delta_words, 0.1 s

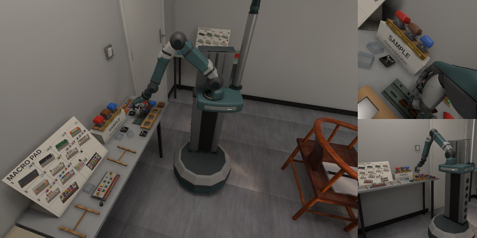R -298 859 1075, -6 100 -5, -99 -5 14, 7, tips 18 31 107, 18 63 108, 6 43 74. Base. Camera 1691, 0 65 76, 100 -1 0

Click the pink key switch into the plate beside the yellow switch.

R right 0 open 1t500500500i500500500m500500500 B483500503
